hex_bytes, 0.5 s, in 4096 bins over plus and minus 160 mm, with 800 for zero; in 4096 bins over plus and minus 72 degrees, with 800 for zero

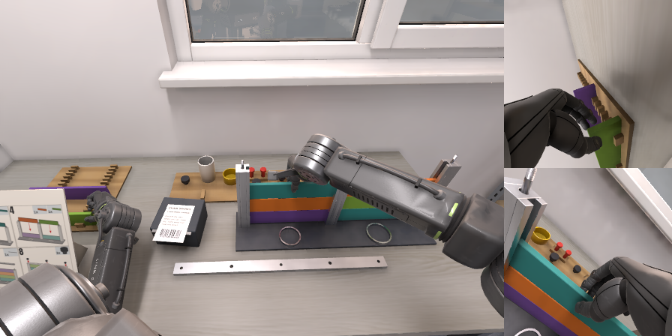R 104 440 433, 1 100 6, -1 -6 100, 7, tips 13 28 105, 20 47 105, 5 48 106, -9 36 47, -18 35 42. L -449 549 427, -88 48 -3, 4 0 -100, 17, tips 13 -24 105, 20 -54 106, 5 -54 105, -8 -34 55, -18 -33 50. Base. Head 32 41. Camera 604, 0 66 75, 100 0 0

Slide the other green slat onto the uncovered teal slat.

806804805800800800A5C7FB7837F780089F80480189B7F78027EE8297FB7F38298357F885E800800800C80800800800800800800800800800800800800800800800800800800800800
